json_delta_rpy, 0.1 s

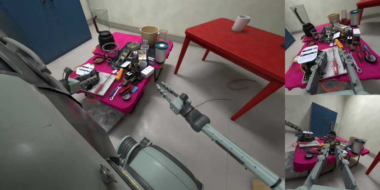R 498 224 176, 29 96 0, 96 -29 0, 20. L 315 593 158, 88 27 -40, 29 -96 0, 41. Camera 127 47 604, 48 40 -78, 63 -78 0

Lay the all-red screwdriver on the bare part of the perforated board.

{"left": {"position": {"x": -0.1, "y": 0.9, "z": 1.4}, "rotation": {"roll": -0.3, "pitch": 0.4, "yaw": -0.1}}}
